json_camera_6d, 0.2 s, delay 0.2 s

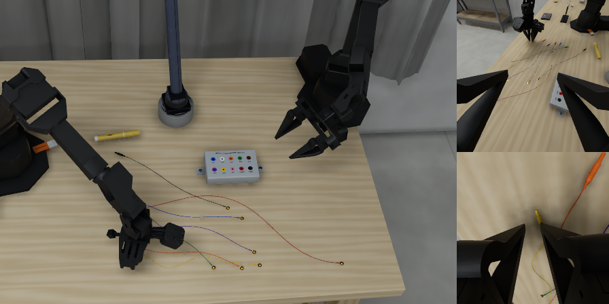R -225 251 1520, -10 63 77, 10 -77 63, 20. L 139 -15 1513, -79 61 11, -45 -69 57, 66. Camera 1402, 9 -60 -80
{"right": {"position": [-0.225, 0.251, 1.520], "rotation": [-0.990, -0.143, -0.016, 0.101, -0.766, 0.635], "gripper": 0.020}, "left": {"position": [0.139, -0.015, 1.513], "rotation": [-0.419, -0.401, -0.814, -0.450, -0.687, 0.570], "gripper": 0.066}}

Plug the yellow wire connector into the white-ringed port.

{"right": {"position": [-0.224, 0.253, 1.519], "rotation": [-0.990, -0.139, -0.015, 0.097, -0.764, 0.638], "gripper": 0.020}, "left": {"position": [0.139, -0.015, 1.513], "rotation": [-0.419, -0.401, -0.815, -0.450, -0.687, 0.570], "gripper": 0.066}}
